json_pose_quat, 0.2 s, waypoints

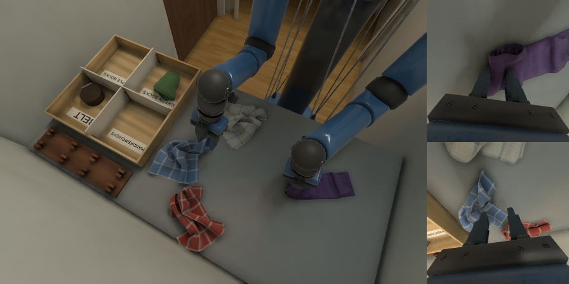R 442 -274 116, 24 -5 -97, 23 97 1, 39. L 439 43 24, 2 23 -97, 8 97 23, 32. Base. Camera 660 -139 731, -33 -17 -93, -36 93 -4
{"right": {"position": [0.442, -0.274, 0.116], "rotation": [0.122, 0.118, 0.986, -0.011], "gripper": 0.039}, "left": {"position": [0.439, 0.043, 0.024], "rotation": [0.003, 0.038, 0.993, 0.114], "gripper": 0.032}, "base": [0.000, 0.000, 0.000]}

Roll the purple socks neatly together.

{"left": {"position": [0.440, 0.047, 0.024], "rotation": [0.003, 0.039, 0.993, 0.114], "gripper": 0.024}}
